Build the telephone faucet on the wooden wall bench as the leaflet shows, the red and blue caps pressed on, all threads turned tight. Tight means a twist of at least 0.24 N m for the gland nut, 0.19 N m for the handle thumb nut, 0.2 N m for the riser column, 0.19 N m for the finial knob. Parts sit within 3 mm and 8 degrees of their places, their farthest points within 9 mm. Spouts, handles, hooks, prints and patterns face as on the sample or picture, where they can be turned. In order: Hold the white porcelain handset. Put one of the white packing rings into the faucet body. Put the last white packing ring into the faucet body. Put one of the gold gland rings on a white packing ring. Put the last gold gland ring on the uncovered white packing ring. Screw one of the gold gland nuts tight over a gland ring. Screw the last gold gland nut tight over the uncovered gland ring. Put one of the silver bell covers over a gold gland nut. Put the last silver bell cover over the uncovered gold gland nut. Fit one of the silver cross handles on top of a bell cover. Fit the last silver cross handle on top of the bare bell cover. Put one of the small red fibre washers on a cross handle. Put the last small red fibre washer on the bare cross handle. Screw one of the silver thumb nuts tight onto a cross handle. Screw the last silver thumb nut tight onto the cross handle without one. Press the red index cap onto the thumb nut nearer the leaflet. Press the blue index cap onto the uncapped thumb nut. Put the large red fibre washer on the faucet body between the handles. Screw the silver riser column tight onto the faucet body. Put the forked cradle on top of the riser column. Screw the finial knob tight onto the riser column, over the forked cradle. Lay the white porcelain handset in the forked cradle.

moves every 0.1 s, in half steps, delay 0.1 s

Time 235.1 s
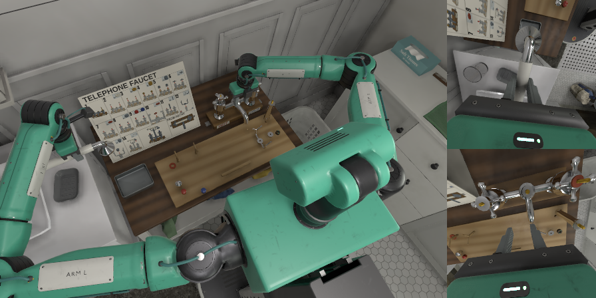C562 R532742435499600500584500554038e622668419 L396701348500600500550500413023e397660255

R595550462500412500500e579514483
R593548464500414500500e576506480
R595548465500414500500
R592552465500416500500
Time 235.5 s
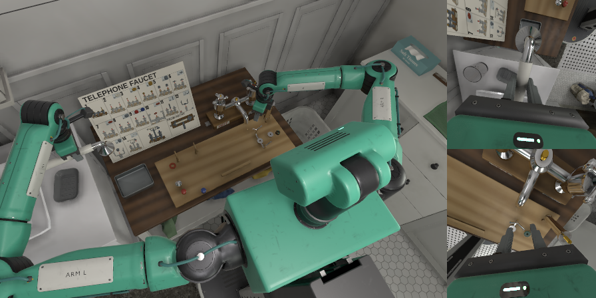C562 R553753427500600500532500595038e640671415 L396701348500600500550500413023e397660255

R582560470500430500500
R567564475500448500500
R542556484500472500500
R518542492
